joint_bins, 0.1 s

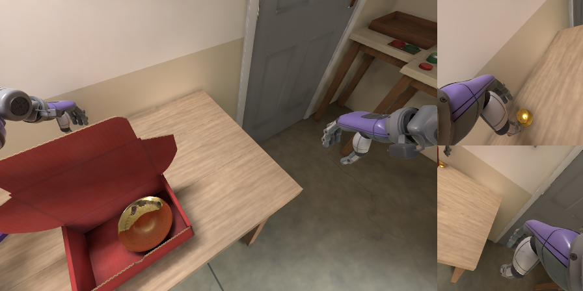R joints 62 84 -50 126 62 -49 28, 435 -285 167, 0 0 -100, 94 34 0, 41, tips 15 19 124, 21 75 126, 4 75 126, -13 75 122. L joints 64 60 -44 74 60 -49 13, 582 444 85, 0 0 -100, -100 -8 0, 52, tips 15 -13 124, 21 -80 125, 4 -80 125, -12 -81 122. Torso joints 450. Base. Head 0 52. Camera 153 0 548, 62 0 -79, 0 -100 0

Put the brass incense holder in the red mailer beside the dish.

128 128 128 128 128 128 128 110 128 128 128 128 128 128 128 128 128 128 128 128 126 123 127 121 127 133 125 139 128 128 128 128 128 128 128 128 128 128 128 128 128 128 128 128 128 128
